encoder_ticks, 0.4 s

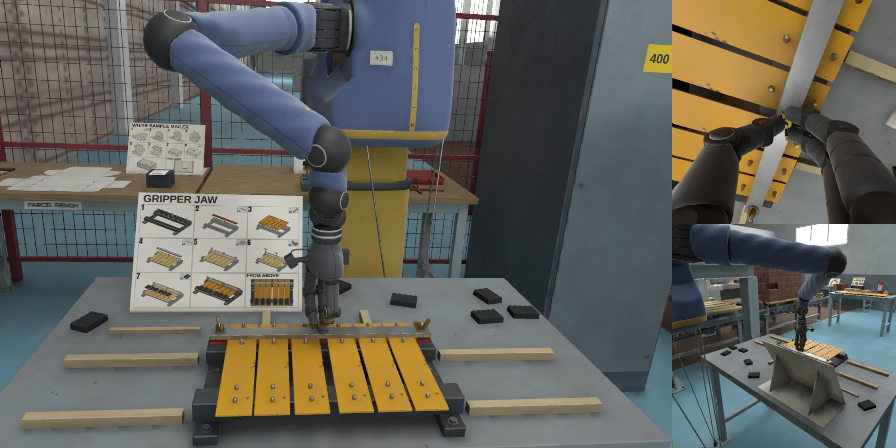R joints 83 43 -111 96 -66 -8 -49, 741 -293 95, 0 0 -100, -98 -20 0, 0, tips 0 -10 173, 15 8 177, -15 14 179. Torso joints 920. Base. Camera 1698 -451 607, -94 17 -30, 17 98 5
2992,2536,790,3139,1302,1957,1490,0,0,-10,173,15,8,177,-15,14,179,920,0,0,2048

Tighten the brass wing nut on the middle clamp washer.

2950,2544,854,3132,1260,1937,1995,0,0,11,162,15,-13,166,-15,-14,164,920,0,0,2048
